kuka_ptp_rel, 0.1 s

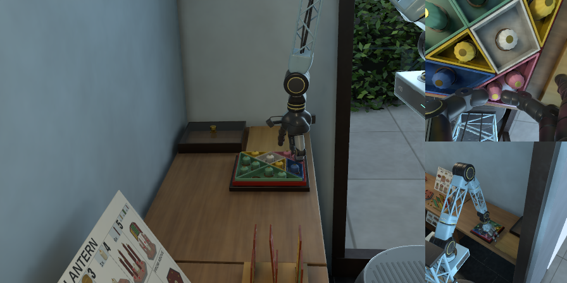R joints -7 40 -11 132 10 9 73, 524 -49 846, 0 -9 -100, 8 -99 9, 18, tips 0 -24 158, 30 106 170, 0 17 161, -30 106 170. Torso joints 570. Base. Camera 762 1536 1551, 3 -93 -37, -100 0 -6

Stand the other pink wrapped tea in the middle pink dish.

GRIP(3.5)
